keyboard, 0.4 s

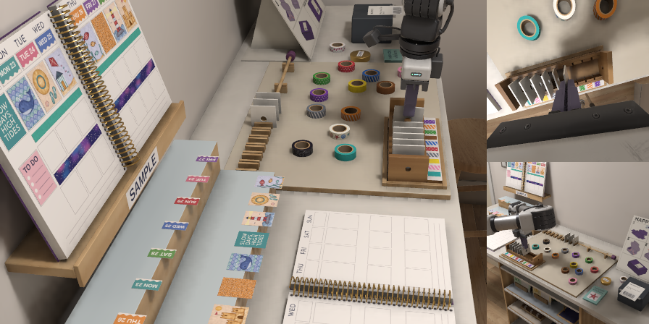R 273 551 1020, -3 99 11, 24 -10 97, 2. Camera 647, -4 53 84, 100 8 0

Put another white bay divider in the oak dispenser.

> f7 s1 x2
